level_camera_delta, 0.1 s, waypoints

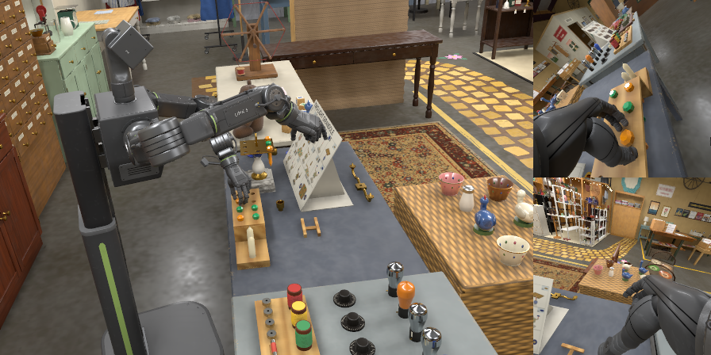R 80 563 1313, 5 87 48, 99 0 -11, 53, tips 12 -5 104, 12 84 105, 5 37 62, -8 34 55, -18 33 50. L -154 864 1516, 0 100 0, -58 0 81, 33, tips 13 -17 105, 20 -62 105, 5 -62 105, -8 -34 55, -18 -33 50. Base. Camera 961, -3 46 89, 100 7 0

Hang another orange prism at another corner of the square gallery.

R500500501501500500501t499499500i499499500m500500499l500501499 L500500500500500500493t500494500i500505500m500505500r500500500l501500499 B500500500
